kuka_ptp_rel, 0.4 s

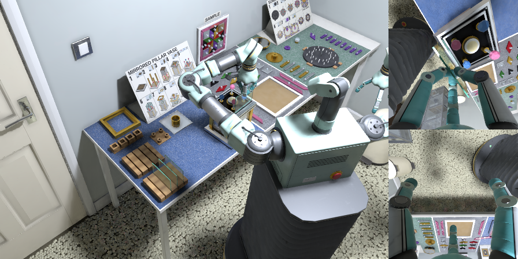R joints 119 88 -94 122 -132 144 70, 304 -452 254, 0 0 -100, 0 100 0, 142, tips 0 -82 147, 71 41 147, -71 41 147. L joints 99 33 -72 113 -126 133 67, 434 126 280, 6 -4 -100, 83 55 3, 0, tips 0 10 146, 6 -5 146, -6 -5 146. Torso joints 314. Base. Camera -705 610 1329, 67 -15 -73, -21 -98 1

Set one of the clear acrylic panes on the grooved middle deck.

L: PTP_REL {A1 -1.69, A2 0.19, A3 1.02, A4 1.09, A5 -1.56, A6 0.85, A7 0.02}
L: GRIP(0.0)
